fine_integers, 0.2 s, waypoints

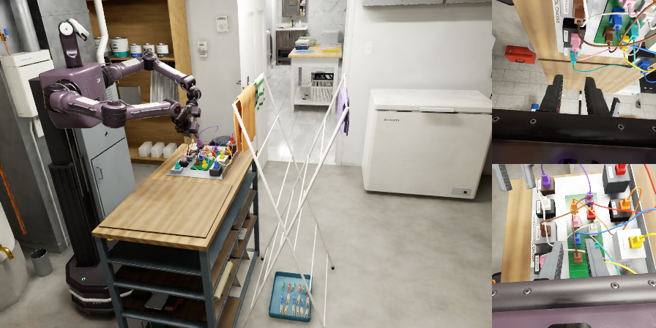R 570 102 192, 11 68 -73, 99 -16 0, 29. L 510 229 193, -11 -68 -72, 99 -16 0, 29. Base. Camera 1001 -1624 848, -8 90 -43, 100 7 -4
56975,10198,19175,-19396,-16491,-7737,2875,50965,22904,19340,19360,16451,-7752,2876,0,0,0

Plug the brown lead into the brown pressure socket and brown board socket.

56836,9962,20522,-19478,-16486,-7634,6875,50874,23151,20673,19385,16491,-7641,6876,-12,1,-5
